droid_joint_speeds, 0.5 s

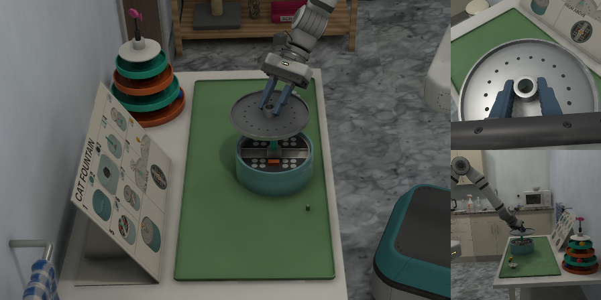R joints -41 36 112 111 30 40, 469 488 181, 16 75 -64, 98 -21 0, 30. Torso joints 545. Camera -81 1809 1241, 35 -69 -64, -91 -42 -5

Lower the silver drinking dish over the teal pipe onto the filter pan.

[-0.09, 0.05, -0.02, 0.07, -0.01, -0.06, 1.00, 0.000]
